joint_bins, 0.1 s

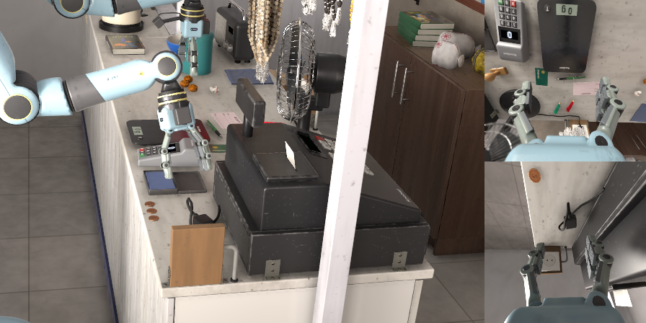R joints 20 -6 87 -29 -95 73, 517 -294 142, 18 -39 -90, 97 24 8, 71. L joints 49 0 53 0 -102 0, 615 241 198, 0 0 -100, 0 100 0, 104. Torso joints 620. Camera 209 -1853 889, 24 88 -41, 97 -23 7

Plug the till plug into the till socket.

131 130 112 130 139 134 136 128 128 128 128 128 128 255 128
